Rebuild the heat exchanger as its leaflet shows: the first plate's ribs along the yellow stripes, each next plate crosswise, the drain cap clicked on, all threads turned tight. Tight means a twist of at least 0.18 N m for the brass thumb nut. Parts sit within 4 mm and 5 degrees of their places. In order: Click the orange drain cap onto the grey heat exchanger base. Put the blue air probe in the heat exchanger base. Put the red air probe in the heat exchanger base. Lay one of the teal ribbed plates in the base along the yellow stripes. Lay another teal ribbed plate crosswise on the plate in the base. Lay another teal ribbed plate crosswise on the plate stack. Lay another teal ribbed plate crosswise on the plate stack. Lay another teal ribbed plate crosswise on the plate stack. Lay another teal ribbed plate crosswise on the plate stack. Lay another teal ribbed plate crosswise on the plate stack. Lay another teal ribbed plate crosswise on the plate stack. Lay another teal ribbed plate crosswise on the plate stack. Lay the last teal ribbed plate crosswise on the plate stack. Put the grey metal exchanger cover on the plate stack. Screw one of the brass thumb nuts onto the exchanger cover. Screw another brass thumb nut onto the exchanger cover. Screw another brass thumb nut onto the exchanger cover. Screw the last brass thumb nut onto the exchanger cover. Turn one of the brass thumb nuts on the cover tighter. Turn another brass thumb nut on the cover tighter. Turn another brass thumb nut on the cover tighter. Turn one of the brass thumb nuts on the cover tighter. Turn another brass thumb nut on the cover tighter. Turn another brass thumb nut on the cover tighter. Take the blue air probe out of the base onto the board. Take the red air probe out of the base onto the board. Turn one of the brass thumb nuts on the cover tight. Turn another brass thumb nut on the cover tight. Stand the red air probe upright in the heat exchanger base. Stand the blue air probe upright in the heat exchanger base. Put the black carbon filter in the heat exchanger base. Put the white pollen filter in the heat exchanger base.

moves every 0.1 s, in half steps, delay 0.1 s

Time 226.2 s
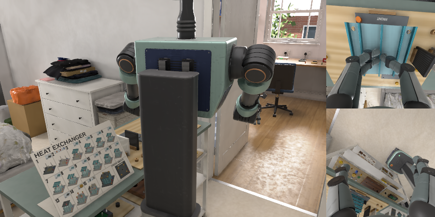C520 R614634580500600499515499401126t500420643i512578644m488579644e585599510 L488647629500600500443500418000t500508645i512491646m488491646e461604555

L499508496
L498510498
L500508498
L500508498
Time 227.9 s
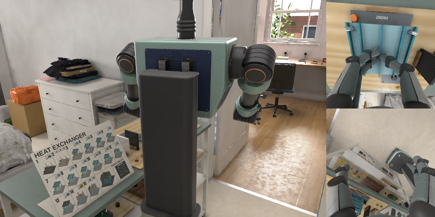C520 R614634580500600499515499401126t500420643i512578644m488579644e585599510 L488655629500600500443500418000t500508645i512491646m488490646e461605554

Lt500499500i500501500m500501500
Lt500501500i500499500m500499500
Lt500503500i500497500m500498500
Lt500504500i500496500m500496500
Lt500506500i500495500m500495500
Lt500508500i500495500m500495500
Lt500508501i500495501m500495501
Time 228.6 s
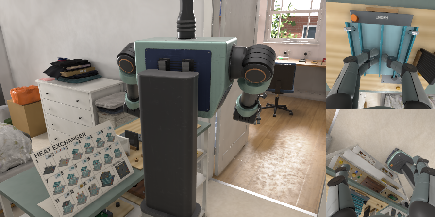C520 R614634580500600499515499401126t500420643i512578644m488579644e585599510 L488655629500600500443500418008t500512645i512487646m488487646e462605554

L498494498t500506501i500495501
L498476498t500505501m500496501
L500464498t500501500i500499500m500499500
L500474498t500495499i500504499m500504499
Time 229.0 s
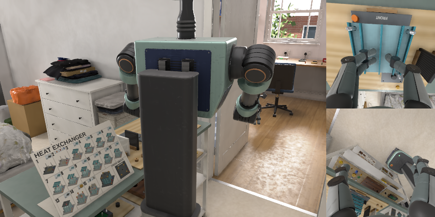C520 R614634580500600499515499401126t500420643i512578644m488579644e585599510 L488652629500600500443500418020t500519645i512482647m488483647e461605554

Lt500499500i500501500m500501500
Lt500497499i500503499m500503499
Lt500500501i500500501m500501500
Lt500497499i500503499m500503499
Lt500495498i500504499m500504499
Lt500500501i500499500m500499501
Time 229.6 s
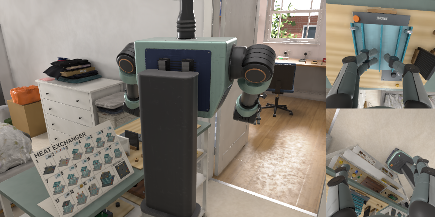C520 R614634580500600499515499401126t500420643i512578644m488579644e585599510 L488651629500600500443500418012t500515645i512486646m488486646e461604554

Lt500515505i500480505m500480505
Lt500541507i500467506m500467506
Lt500553501i500450501m500449501
Lt500543497i500463498m500463498
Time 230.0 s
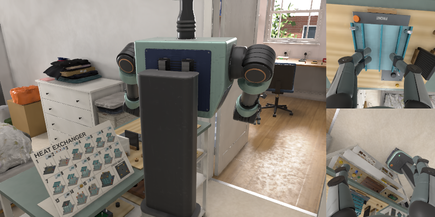C520 R614634580500600499515499401126t500420643i512578644m488579644e585599510 L488651629500600500443500418058t500539651i512463652m488464652e461604554

Lt500524495i500475496m500474496
Lt500512496i500485496m500485496
Lt500507497
Lt500501499i500497498m500497498
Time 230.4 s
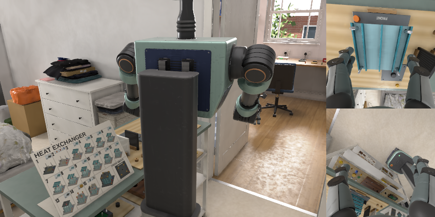C520 R614634580500600499515499401126t500420643i512578644m488579644e585599510 L488651629500600500443500418126t500573646i512429648m488429648e461604554

L486478499500496500500t500491499i500509499m500509499
L465452502500492500500t500488500i500511500m500511500
L430458509500484500500t500488499i500511499m500510499
L396486516500476500500t500491500i500511500m500510500
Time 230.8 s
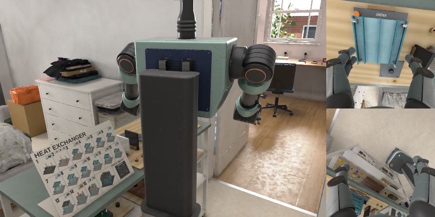C520 R614634580500600499515499401126t500420643i512578644m488579644e585599510 L483645630500600500446500416111t500565646i512437647m488437647e457603556

L377508518500470500500t500493500i500511500m500511500
L375518518500468500500t500495500i500512500m500511500
L377532518500468500500t500495500i500512500m500511500
L390546517500468500500t500494500i500512500m500511500
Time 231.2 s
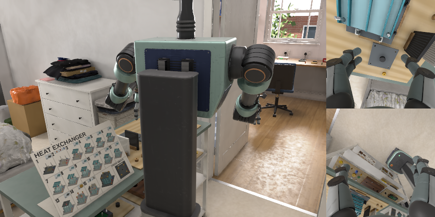C520 R614634580500600499515499401126t500420643i512578644m488579644e585599510 L456647634500600500467500406089t500556646i512451647m488449647e440597557

L409568513500468500500t500492500i500512500m500511500
L430590509502472500500t500491500i500512500m500511500
L458592503502482500500t500491500i500505500m500511500
L482580500502490500500t500491500i500505500m500505500
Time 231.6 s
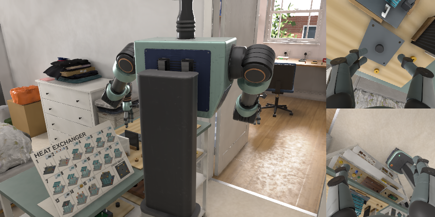C520 R614634580500600499515499401126t500420643i512578644m488579644e585599510 L437664637500600499488499401067t500547646i512464647m488462647e435593558

L497548497t500491500i500503500m500505500
L503516497t500497500i500501500m500501500
Lt500497499i500504499m500505499
Lt500495500i500501500m500501500
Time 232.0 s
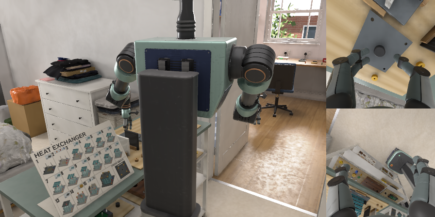C520 R614634580500600499515499401126t500420643i512578644m488579644e585599510 L436673638500600500491500400055t500539646i512467647m488467647e440593561

Li500501500m500501500
L501500496t500495500
L502514498i500503499m500503499
L502530498i500501500m500500499
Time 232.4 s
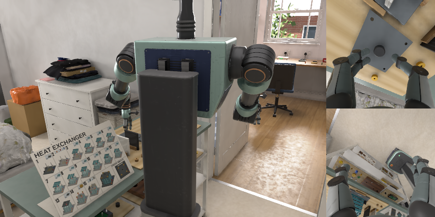C520 R614634580500600499515499401126t500420643i512578644m488579644e585599510 L436674638500600500491500400048t500534646i512468647m488469647e440593561

L502536498i500499500m500499500
L502530498i500499500
L501516496i500499500
hold
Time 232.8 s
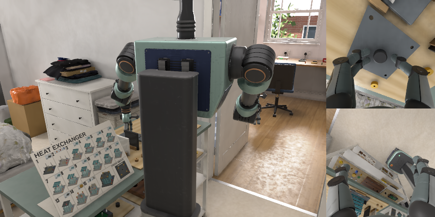C520 R614634580500600499515499401126t500420643i512578644m488579644e585599510 L436682638500600500491500400047t500533645i512469646m488469646e445591565

hold
hold
hold
L503496497
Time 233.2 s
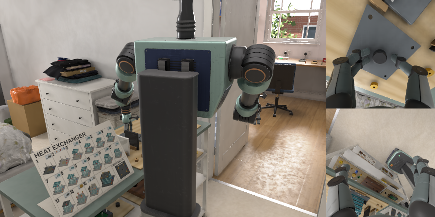C520 R614634580500600499515499401126t500420643i512578644m488579644e585599510 L436682638500600500491500400047t500533645i512469646m488468647e445591565

hold
L505496495
hold
hold
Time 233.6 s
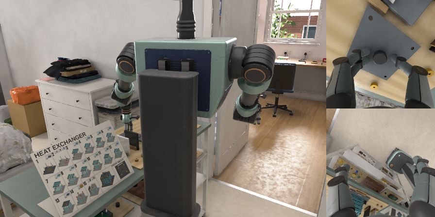C520 R614634580500600499515499401126t500420643i512578644m488579644e585599510 L437682638500600500491500400047t500533645i512469646m488468647e446591565

hold
Lt500495500i500504500m500505500
hold
Lt500495500i500504500m500505500
Lt500495500i500504500m500505500
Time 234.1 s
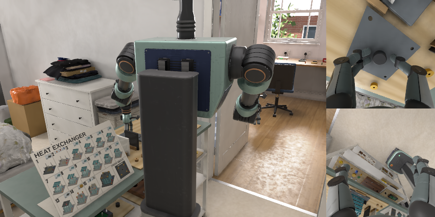C520 R614634580500600499515499401126t500420643i512578644m488579644e585599510 L436682638500600500491500400041t500529645i512471646m488471647e445592565

Lt500495500i500504500m500505500
Lt500495500i500504500m500505500
Lt500495500i500504500m500505500
Lt500495500i500504500m500505500
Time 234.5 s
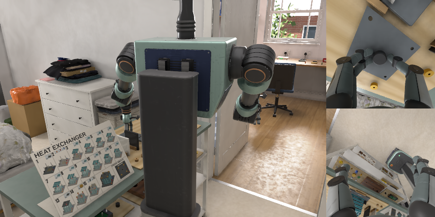C520 R614634580500600499515499401126t500420643i512578644m488579644e585599510 L436682638500600500491500400030t500524645i512475646m488477647e445591565

Lt500498500i500504500m500499500
Lt500501500i500504501m500499500
Li500504501
Lt500491497i500505498m500508498
Lt500483494i500510496m500514496
Lt500488496i500506497m500510497
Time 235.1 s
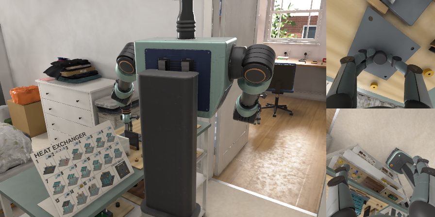C520 R614634580500600499515499401126t500420643i512578644m488579644e585599510 L436682638500600500491500400025t500522646i512481647m488478647e445591565

L501478496t500487495i500508497m500511497
L501446496t500485494i500510496m500513496
L500414498t500482493i500512496m500515495
L503384497t500481492i500513495m500516494
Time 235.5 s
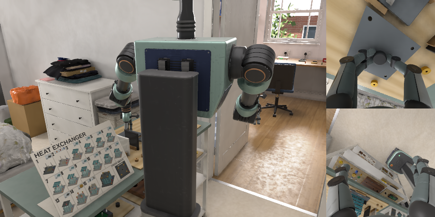C520 R614634580500600499515499401126t500420643i512578644m488579644e585599510 L436677638500600500491500400023t500520645i512481646m488479647e442593562

L510370494t500479491i500514495m500518494
L529370490t500478490i500515494m500519493
L554380487
L584412482
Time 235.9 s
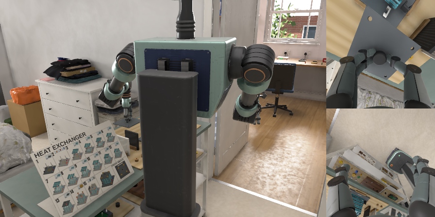C520 R614634580500600499515499401126t500420643i512578644m488579644e585599509 L439652637500600500491500400022t500519645i512481646m488479647e431591557

L611442479
L624472476
L628490475
L628500475
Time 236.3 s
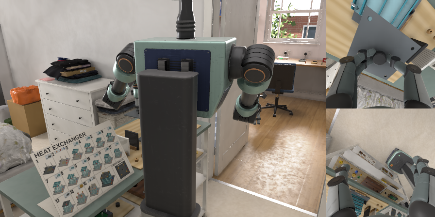C520 R614634580500600499515499401126t500420643i512578644m488579644e585599510 L461639633500600500491500400022t500519645i512481646m488479647e439595558

L620508475
L588520481
L556528486
L525518491
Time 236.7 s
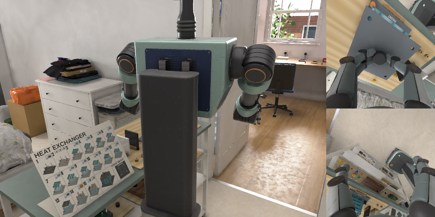C520 R614634580500600499515499401126t500420643i512578644m488579644e585599510 L485642629500600500491500400022t500519645i512481646m488479647e458603556

hold
hold
hold
hold
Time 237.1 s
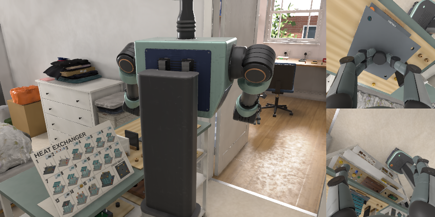C520 R614634580500600499515499401126t500420643i512578644m488579644e585599509 L488645628500600500491500400022t500519645i512481646m488479647e460604555

hold
L500496498
hold
Li500515495m500520492
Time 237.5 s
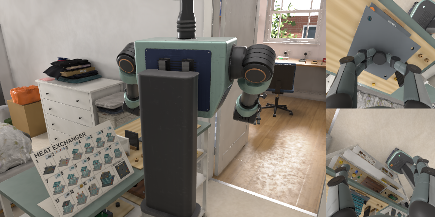C520 R614634580500600499515499401126t500420643i512578644m488579644e585599510 L488645629500600500491500400022t500519645i512481646m488479647e460604555

hold
hold
hold
L501498494502502502500
L501500494
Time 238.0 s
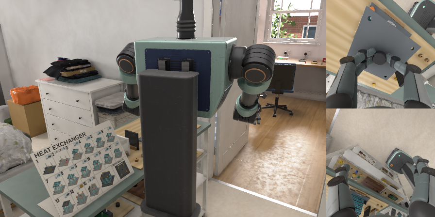C520 R614634580500600499515499401126t500420643i512578644m488579644e585599510 L488645629500600500491500400022t500519645i512481646m488479647e460604555

L501504494500502500500
L499506496
L498506498
L500506498
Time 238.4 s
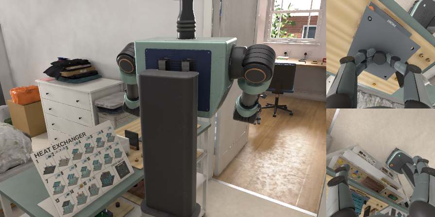C520 R614634580500600499515499401126t500420643i512578644m488579644e585599510 L488647628500600500489500401022t500519645i512481646m488479647e461604555

L501506496
L501506496
L501506496
L501506496
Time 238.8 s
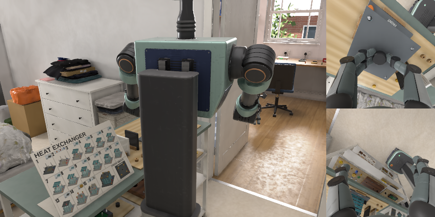C520 R614634580500600499515499401126t500420643i512578644m488579644e585599510 L488649628500600500489500401022t500519645i512481646m488479646e461605554

L499508496
L498506498
L500494498
hold
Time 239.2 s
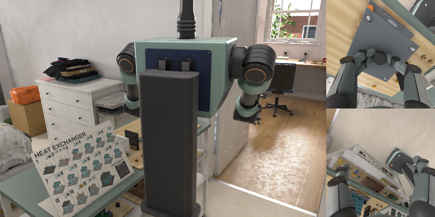C520 R614634580500600499515499401126t500420643i512578644m488579644e585599510 L488650628500600501489501401022t500519645i512482646m488479646e461605554

hold
L499496496
hold
hold
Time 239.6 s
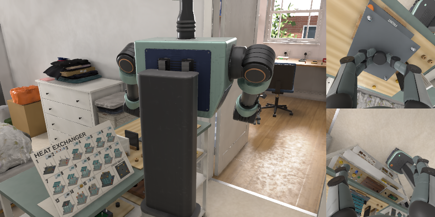C520 R614634580500600499515499401126t500420643i512578644m488579644e585599510 L488650628500600500489500401022t500519645i512482646m488479646e461605554

L501498496
L499500496
hold
hold
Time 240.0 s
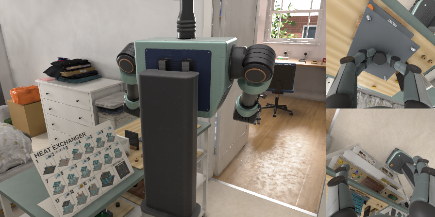C520 R614634580500600499515499401126t500420643i512578644m488579644e585599509 L488651628500600500489500401022t500519645i512481646m488479646e461605554

hold
L501498496t500489496i500507498m500511497
Lt500501500i500501500m500501500
Lt500502500i500499500m500499500
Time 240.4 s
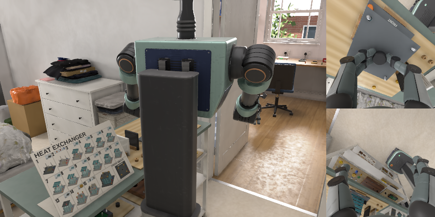C520 R614634580500600499515499401126t500420643i512578644m488579644e585599509 L488651628500600500489500401023t500520645i512481646m488479646e461605554

Lt500502500i500497500m500498500
Lt500503500i500496500m500497500
Lt500508500i500491500m500492500
Lt500508500i500491500m500492500
Lt500506500i500494500m500496500
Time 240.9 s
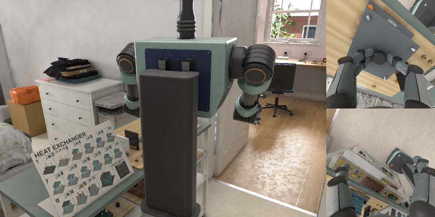C520 R614634580500600499515499401126t500420643i512578644m488579644e585599510 L488651628500600500489500401032t500524645i512476647m488474647e461605554

Lt500503500
hold
L500486498
L500468498
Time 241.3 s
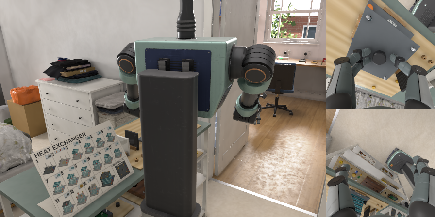C520 R614634580500600499515499401126t500420643i512578644m488579644e585599510 L488651628500600500489500401043t500530645i512470647m488470647e461605554

L498466498
L499482496
hold
hold
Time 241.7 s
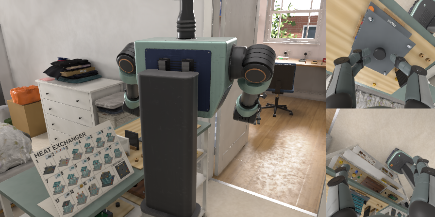C520 R614634580500600499515499401126t500420643i512578644m488579644e585599510 L488646628500600500490500401044t500531645i512470647m488470647e461604555

L500498498
L486488499t500499500i500501500m500501500
L460470497t500494499i500505499m500506499
L425472496t500497500i500503500m500504500
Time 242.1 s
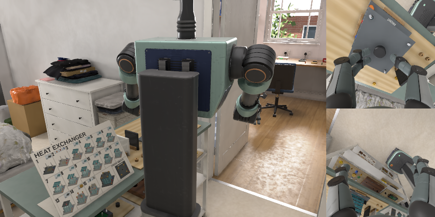C520 R614634580500600499515499401126t500420643i512578644m488579644e585599510 L486644628500600500489500401043t500530645i512470647m488470647e460604555

L392492497t500495499i500504499m500505499
L371506498t500489497i500509498m500509498
L365510499t500498500i500502500m500502500
L378518498t500503501i500499501m500498501
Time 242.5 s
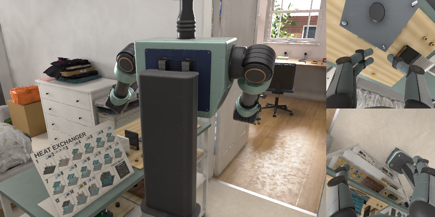C520 R614634580500600499515499401126t500420643i512578644m488579644e585599510 L462643628500600500489500401026t500521643i512477645m488478645e440599554

L402528497t500506502
L439526497500500500500
L474512496
hold
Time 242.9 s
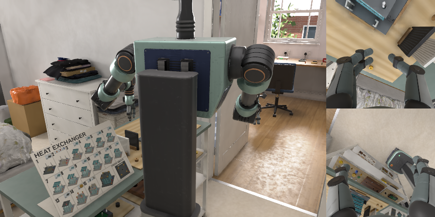C520 R614634580500600499515499401126t500420643i512578644m488579644e585599510 L444649628500600500490500401034t500526645i512475646m488475647e425592551

hold
L501498496
B504499500
B514497500
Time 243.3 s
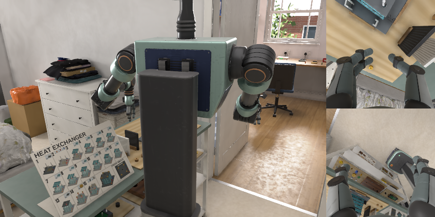C520 R614634580500600499515499401126t500420643i512578644m488579644e585599510 L444649628500600500489500401034t500526645i512475646m488475647e425592551

B528495500
B539493500
B545491500
B543492500
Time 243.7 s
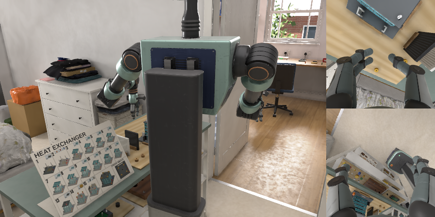C520 R622634590500600499515499401126t500420643i512578644m488579644e592599518 L451648638500600500490500401034t500526645i512475646m488475647e432592560

B536493500
B522496500
hold
hold
